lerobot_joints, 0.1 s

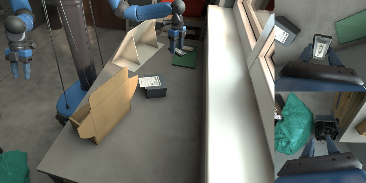R joints -19 5 106 -14 -90 22, 531 -116 193, 41 -11 -90, 12 99 -7, 40. L joints 63 20 87 4 -98 -25, 323 663 179, 14 11 -99, -61 80 0, 54. Torso joints 766. Base. Camera 1210 379 738, -71 5 -71, 6 100 0
{"right_j1.pos": -19.2, "right_j2.pos": 5.3, "right_j3.pos": 106.4, "right_j4.pos": -14.0, "right_j5.pos": -90.2, "right_j6.pos": 22.4, "right_grip.pos": 43, "left_j1.pos": 63.4, "left_j2.pos": 20.0, "left_j3.pos": 87.0, "left_j4.pos": 4.3, "left_j5.pos": -97.9, "left_j6.pos": -25.2, "left_grip.pos": 58, "t1.pos": 766.3, "forward.pos": 0.0, "left.pos": 0.0, "turn_left.pos": 0.0}

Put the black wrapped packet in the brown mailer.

{"right_j1.pos": -19.2, "right_j2.pos": 5.3, "right_j3.pos": 106.4, "right_j4.pos": -13.9, "right_j5.pos": -90.2, "right_j6.pos": 22.4, "right_grip.pos": 43, "left_j1.pos": 58.4, "left_j2.pos": 17.0, "left_j3.pos": 93.5, "left_j4.pos": 4.9, "left_j5.pos": -101.7, "left_j6.pos": -28.3, "left_grip.pos": 55, "t1.pos": 766.3, "forward.pos": 0.0, "left.pos": 0.0, "turn_left.pos": 0.0}
